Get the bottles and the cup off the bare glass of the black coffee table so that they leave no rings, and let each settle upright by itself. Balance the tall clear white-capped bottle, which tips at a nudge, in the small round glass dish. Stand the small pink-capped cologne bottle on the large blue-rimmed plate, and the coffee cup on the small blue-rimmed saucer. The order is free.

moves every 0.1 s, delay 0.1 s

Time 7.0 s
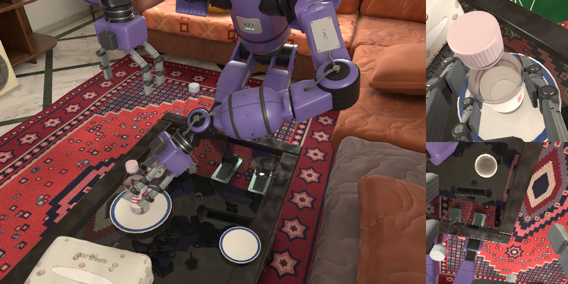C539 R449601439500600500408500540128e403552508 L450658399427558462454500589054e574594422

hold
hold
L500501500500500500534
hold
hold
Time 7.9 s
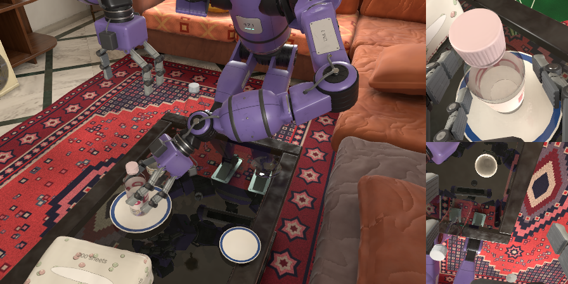C539 R449601439500600500408500540128e403552508 L450659399427557462454500589088e574595422

hold
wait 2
L510495505
L521490511
L529485515
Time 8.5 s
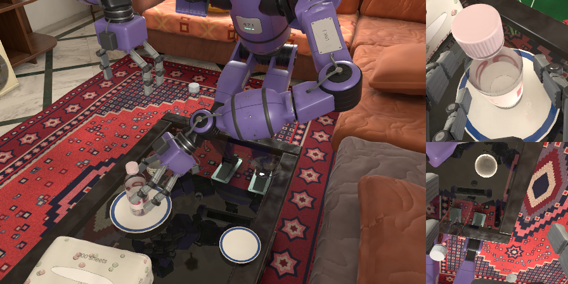C539 R449601439500600500408500540128e403552508 L453658401427557462454500589088e576594422

L534483517500501500500e535486500
L537484519500505501500e541482503
L538486520499510503504e546482507
L536489518498514505500e546482510
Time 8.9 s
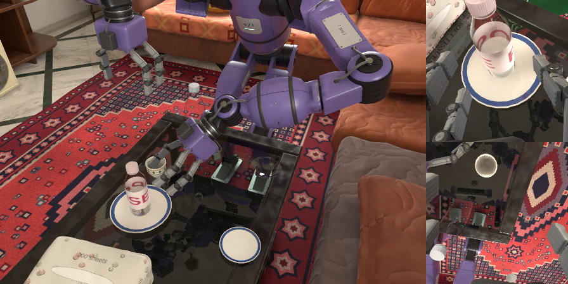C539 R449601439500600500408500540128e403552508 L468650408425556465458500591088e591589423

L534494518499517505506e543483512
L532494518499519505500
L531493519499519506500
L527493521500519506500
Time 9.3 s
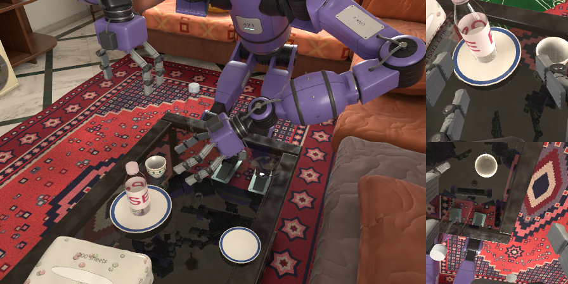C539 R449601439500600500408500540128e402552508 L483647416414549484482501598094e610581428

L524494524500519506505
L520493526500518506500
L518494528501518506500
L516493530502519506500
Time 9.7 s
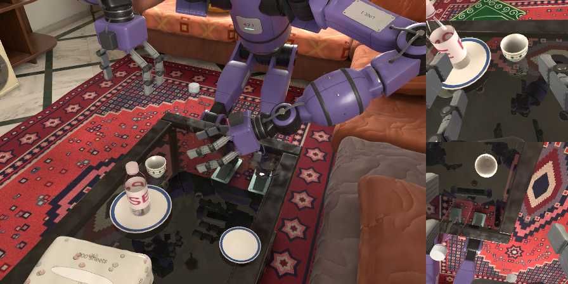C539 R449601439500600500408500540128e403552508 L493643427409541508509501600099e620576433

L514493532502519505504
L512493534502519505500
L511494535502518505500
L509494534502518505500
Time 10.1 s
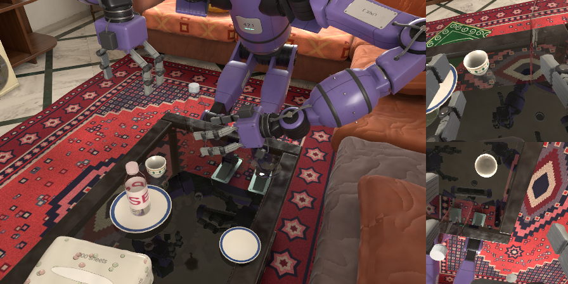C539 R449601439500600500408500540128e403552508 L499640441412534534536500593103e622574434

L508494533503517505503
L506495527503514504500
L504496520502510503500
L501498510501506501500
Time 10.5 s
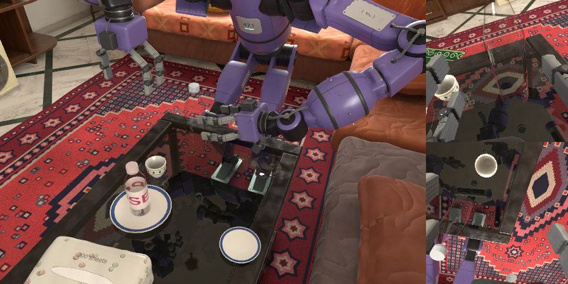C539 R449601439500600500408500540128e403552508 L502638454420527553556500583106e621575433

hold
hold
hold
L494504505
